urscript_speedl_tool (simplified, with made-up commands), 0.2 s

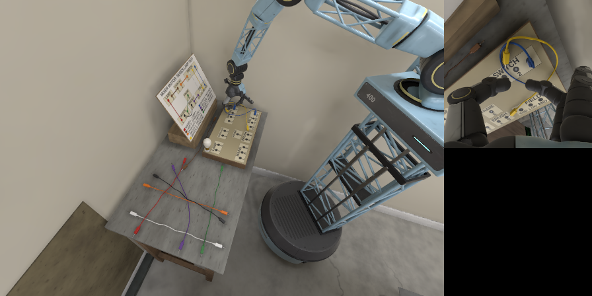R 127 832 979, 5 100 2, 84 -6 55, 26, tips 0 -26 157, 30 115 165, 0 24 159, -30 117 164. Base. Camera 1732, 5 79 61, 100 -6 0

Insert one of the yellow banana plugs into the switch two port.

speedl(in_tool([-0.107, 0.001, -0.129, 0.11, -0.33, 0.48]), a=5)
rq_move(207)
set_thumb([0.000, 0.008, -0.002])
set_index([0.000, 0.005, -0.003])
set_middle([0.000, -0.005, 0.004])
set_ring([0.000, 0.000, 0.000])
set_base([0.000, 0.000, 0.00])
